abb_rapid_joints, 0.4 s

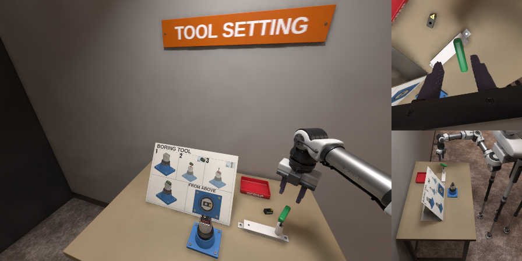R joints 84 108 -86 92 -72 93 54, 669 -314 213, 0 0 -100, -71 -70 0, 44. Torso joints 664. Base. Camera 262 5 640, 91 5 -41, 5 -100 0
MoveAbsJ [84.3,108.1,-86.4,92.2,-71.8,92.8,54.2], vmax, fine, tool0;
g_MoveTo 43.8;
Set_torso [663.6];
Set_base [0.0,0.0,0.0];

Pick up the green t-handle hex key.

MoveAbsJ [87.3,107.7,-85.9,97.5,-72.0,91.2,55.8], vmax, fine, tool0;
